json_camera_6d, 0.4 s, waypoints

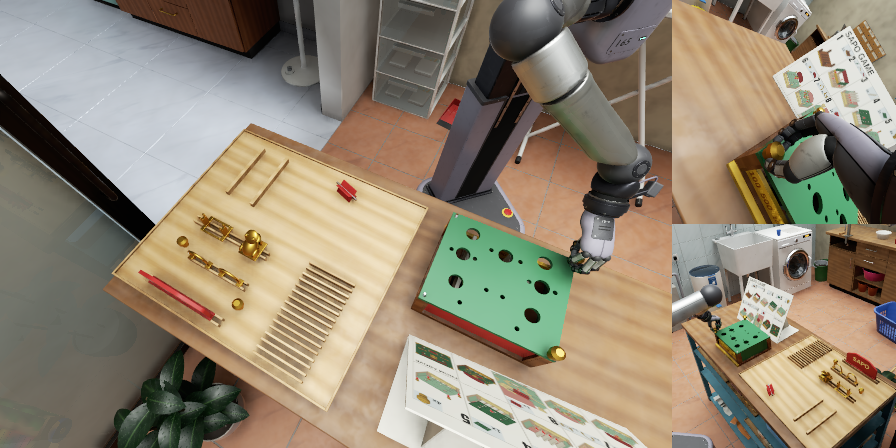R 480 68 670, 3 47 88, -17 87 -46, 19, tips 12 22 104, 20 54 105, 5 53 105, -8 34 54. Base. Camera 748, -3 -48 -88
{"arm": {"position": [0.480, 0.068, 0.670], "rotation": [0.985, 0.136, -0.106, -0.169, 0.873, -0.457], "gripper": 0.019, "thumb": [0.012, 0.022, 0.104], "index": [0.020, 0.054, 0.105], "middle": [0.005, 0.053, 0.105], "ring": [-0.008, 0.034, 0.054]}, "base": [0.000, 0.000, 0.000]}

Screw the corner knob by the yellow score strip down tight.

{"arm": {"position": [0.479, 0.067, 0.670], "rotation": [0.358, 0.816, -0.453, -0.933, 0.328, -0.146], "gripper": 0.004, "thumb": [0.013, 0.033, 0.101], "index": [0.019, 0.049, 0.103], "middle": [0.005, 0.049, 0.103], "ring": [-0.008, 0.034, 0.051]}, "base": [0.000, 0.000, 0.000]}
